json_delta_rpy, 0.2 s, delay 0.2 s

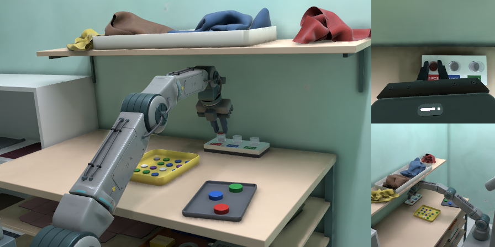R 833 42 69, 49 4 -87, 7 -100 0, 22. Base. Camera -459 -610 451, 83 51 -24, 51 -86 -6

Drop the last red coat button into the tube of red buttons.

{"arm": {"grip": 0.18}}
